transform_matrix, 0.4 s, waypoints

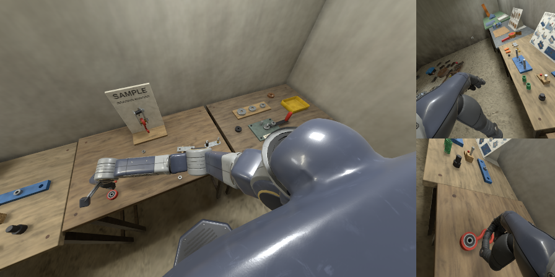R 518 193 875, -2 2 -100, 78 62 0, 0, tips 18 41 106, 19 50 107, 7 45 63, -10 41 56, -22 42 51. L 341 480 1214, 25 8 -97, -3 -100 -9, 96, tips 15 12 123, 21 -106 124, 4 -106 125, -13 -107 122, -28 -104 102. Base. Head -36 53. Camera 93 -42 1507, 49 -36 -80, -59 -81 0
right matrix: -0.620 0.784 -0.017 0.518 0.784 0.621 0.024 0.193 0.029 0.001 -1.000 0.875; gripper: 0.000; thumb: 0.018 0.041 0.106; index: 0.019 0.050 0.107; middle: 0.007 0.045 0.063; ring: -0.010 0.041 0.056; little: -0.022 0.042 0.051
left matrix: 0.968 -0.026 0.249 0.341 -0.047 -0.996 0.079 0.480 0.246 -0.088 -0.965 1.214; gripper: 0.096; thumb: 0.015 0.012 0.123; index: 0.021 -0.106 0.124; middle: 0.004 -0.106 0.125; ring: -0.013 -0.107 0.122; little: -0.028 -0.104 0.102
base: 0.000 0.000 0.000
head: -0.635 0.920

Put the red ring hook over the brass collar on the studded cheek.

right matrix: -0.686 0.728 0.000 0.519 0.728 0.686 0.001 0.191 0.000 0.001 -1.000 0.877; thumb: 0.021 0.060 0.093; index: 0.023 0.033 0.094; middle: 0.006 0.044 0.064; ring: -0.011 0.042 0.056; little: -0.021 0.042 0.051
left matrix: 0.968 -0.026 0.249 0.341 -0.047 -0.996 0.080 0.480 0.246 -0.089 -0.965 1.214
